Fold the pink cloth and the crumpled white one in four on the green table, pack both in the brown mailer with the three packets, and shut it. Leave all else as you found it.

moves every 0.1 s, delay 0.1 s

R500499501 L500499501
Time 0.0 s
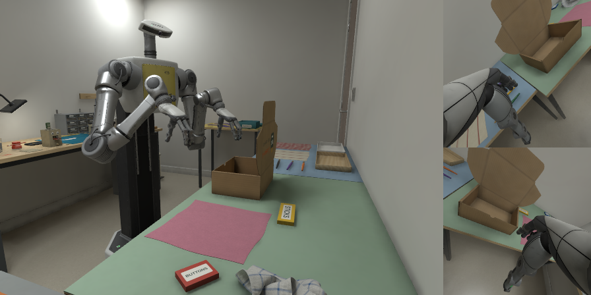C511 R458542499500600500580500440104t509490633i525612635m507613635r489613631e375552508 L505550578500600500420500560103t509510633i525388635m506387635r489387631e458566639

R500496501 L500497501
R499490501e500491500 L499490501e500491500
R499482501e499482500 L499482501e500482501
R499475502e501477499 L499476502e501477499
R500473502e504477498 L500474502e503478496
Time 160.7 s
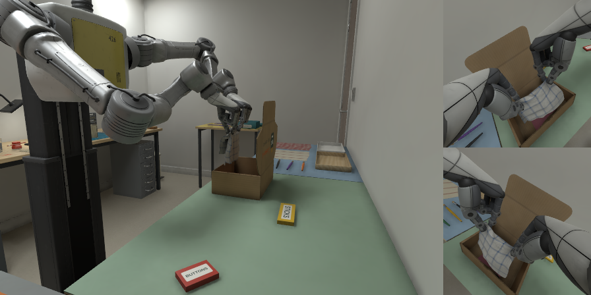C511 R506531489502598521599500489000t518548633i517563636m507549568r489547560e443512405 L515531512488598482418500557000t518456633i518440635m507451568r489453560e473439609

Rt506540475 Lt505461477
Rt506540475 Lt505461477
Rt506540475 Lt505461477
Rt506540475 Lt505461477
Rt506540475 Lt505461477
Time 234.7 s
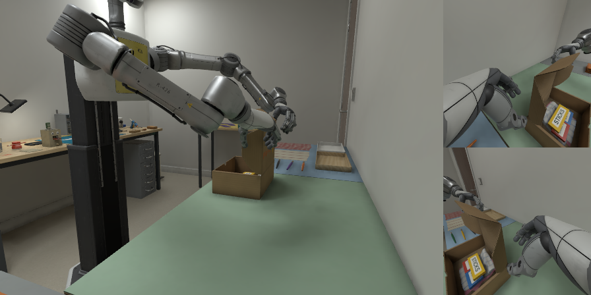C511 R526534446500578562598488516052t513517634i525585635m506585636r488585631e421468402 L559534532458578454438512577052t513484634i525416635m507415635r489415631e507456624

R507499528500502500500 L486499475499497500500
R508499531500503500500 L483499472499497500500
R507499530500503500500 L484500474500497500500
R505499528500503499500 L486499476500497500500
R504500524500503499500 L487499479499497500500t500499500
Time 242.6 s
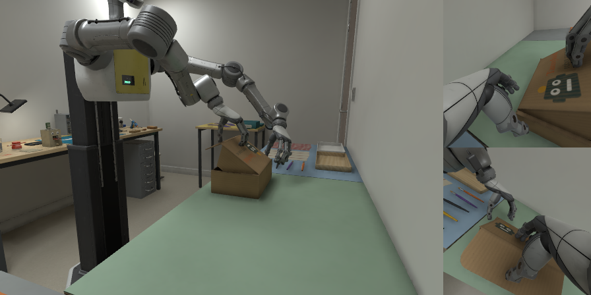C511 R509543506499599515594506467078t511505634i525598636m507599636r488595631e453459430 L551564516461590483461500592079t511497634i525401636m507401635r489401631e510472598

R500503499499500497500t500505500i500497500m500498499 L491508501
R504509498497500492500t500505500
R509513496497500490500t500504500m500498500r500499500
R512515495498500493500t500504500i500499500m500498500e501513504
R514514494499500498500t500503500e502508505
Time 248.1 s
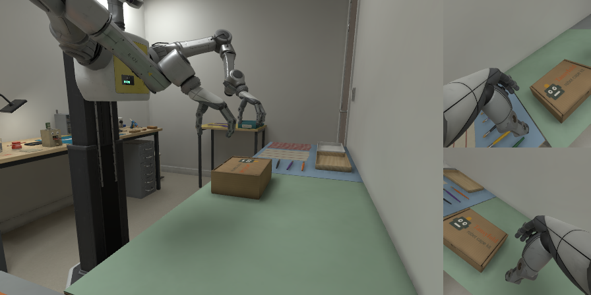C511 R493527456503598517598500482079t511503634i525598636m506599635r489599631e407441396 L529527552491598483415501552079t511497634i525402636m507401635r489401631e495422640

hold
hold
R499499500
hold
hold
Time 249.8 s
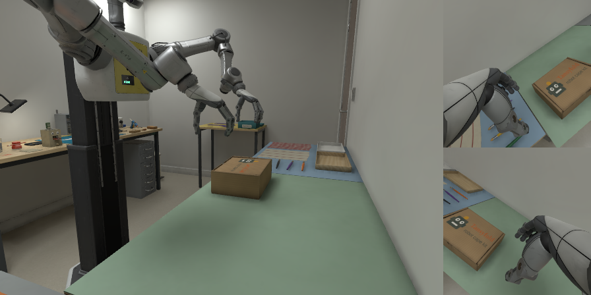C511 R493526454503598517598500482079t511503634i525598636m506599635r489599631e405440395 L528526553491598485413500550079t511497634i525402636m507401635r489401631e494421641

done
